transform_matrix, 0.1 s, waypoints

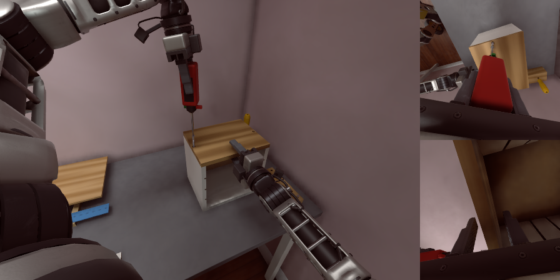R 520 288 993, 47 88 0, 0 0 -100, 45. L 445 392 1204, 9 -15 -99, 85 53 0, 42. Base. Head 39 35. Camera 109 55 1361, 64 51 -58, 63 -78 0
right matrix: 0.884 0.000 0.467 0.520 -0.467 0.001 0.884 0.288 -0.001 -1.000 0.001 0.993; gripper: 0.045
left matrix: -0.525 0.847 0.086 0.445 0.834 0.532 -0.147 0.392 -0.170 -0.005 -0.985 1.204; gripper: 0.042
base: 0.000 0.000 0.000
head: 0.679 0.613

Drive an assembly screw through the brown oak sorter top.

right matrix: 0.881 0.001 0.473 0.519 -0.473 -0.002 0.881 0.288 0.001 -1.000 -0.001 0.993; gripper: 0.005
left matrix: -0.517 0.851 0.087 0.446 0.840 0.525 -0.136 0.392 -0.161 0.003 -0.987 1.206; gripper: 0.032
head: 0.677 0.613
